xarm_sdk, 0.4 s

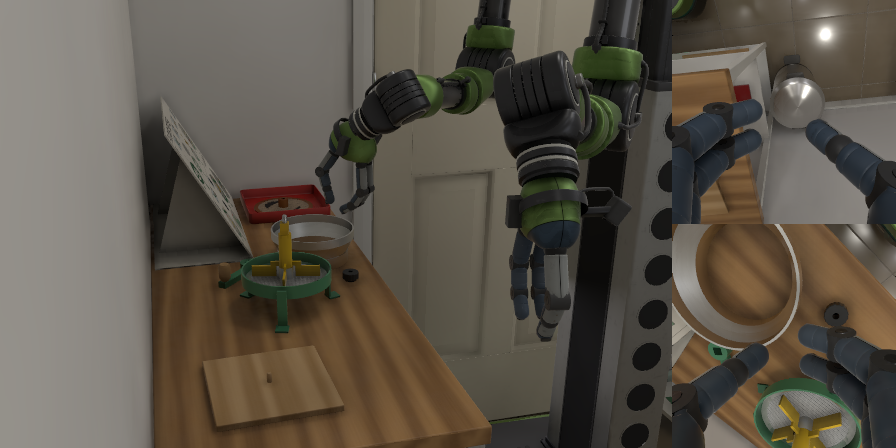R 466 -18 146, 19 -16 -97, -72 65 -25, 20, tips 0 -19 145, 12 18 147, -12 18 147. L 383 611 209, 0 0 -100, 17 99 0, 30, tips 0 24 146, 12 -23 147, -12 -23 147. Base. Camera 737 1267 569, -19 -92 -34, -98 20 -1
right.set_servo_cartesian([465.9, -17.5, 146.0, -165.6, 0.8, -132.0])
right.set_gripper_position(136)
right.move_thumb(0.0, -19.3, 145.3)
right.move_index(11.5, 18.1, 146.6)
right.move_middle(-11.5, 17.9, 146.7)
left.set_servo_cartesian([382.8, 611.0, 208.6, -179.9, 0.0, 170.3])
left.set_gripper_position(200)
left.move_thumb(0.0, 23.8, 145.7)
left.move_index(11.5, -23.1, 146.5)
left.move_middle(-11.5, -22.7, 146.7)
base.move(0.0, 0.0, 0.0)

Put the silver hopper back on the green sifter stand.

right.set_servo_cartesian([434.2, -51.3, 108.0, -162.8, 0.2, -126.5])
right.set_gripper_position(135)
right.move_thumb(0.0, -18.9, 145.4)
right.move_index(11.5, 18.2, 145.9)
right.move_middle(-11.5, 17.3, 146.4)
left.set_servo_cartesian([382.7, 610.9, 208.7, -179.9, 0.0, 170.3])
left.set_gripper_position(201)
left.move_index(11.5, -23.3, 146.5)
left.move_middle(-11.5, -22.7, 146.6)
base.move(0.0, 0.2, 0.0)
